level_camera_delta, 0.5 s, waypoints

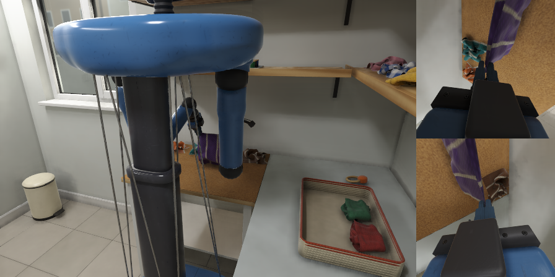R 155 463 1283, 17 84 51, 28 -54 80, 3. L -61 463 1359, 18 85 50, -29 53 -80, 9. Base. Camera 1460, -1 35 94, 100 2 0

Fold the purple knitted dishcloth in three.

R489530469493500503503 L488530470492500502497 B500500500
